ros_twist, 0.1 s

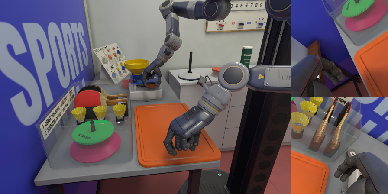R 393 -186 129, -4 10 -99, 98 -20 -6, 40, tips 15 19 124, 24 74 125, 6 75 125, -10 40 66, -22 39 59. L 365 268 95, -1 1 -100, -100 -7 1, 40, tips 15 -19 125, 23 -74 126, 6 -75 125, -10 -40 66, -21 -39 60. Base. Camera 500 651 435, -7 -91 -40, -99 10 -3

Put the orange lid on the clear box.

right_twist: {linear: {x: -0.101, y: -0.104, z: -0.156}, angular: {x: -0.06, y: -0.10, z: 0.13}}
right_gripper: {position: 0.040}
right_thumb: {thumb_x: 0.000, thumb_y: 0.000, thumb_z: 0.000}
right_index: {index_x: 0.000, index_y: 0.000, index_z: 0.000}
right_middle: {middle_x: 0.000, middle_y: 0.000, middle_z: 0.000}
right_ring: {ring_x: 0.000, ring_y: 0.000, ring_z: 0.000}
right_little: {little_x: 0.000, little_y: 0.000, little_z: 0.000}
left_twist: {linear: {x: -0.035, y: -0.025, z: -0.155}, angular: {x: -0.14, y: 0.01, z: 0.11}}
left_gripper: {position: 0.040}
left_thumb: {thumb_x: 0.000, thumb_y: 0.000, thumb_z: 0.000}
left_index: {index_x: 0.000, index_y: 0.000, index_z: 0.000}
left_middle: {middle_x: 0.000, middle_y: 0.000, middle_z: 0.000}
left_ring: {ring_x: 0.000, ring_y: 0.000, ring_z: 0.000}
left_little: {little_x: 0.000, little_y: 0.000, little_z: 0.000}
cmd_vel: {linear: {x: 0.000, y: 0.000}, angular: {z: 0.00}}
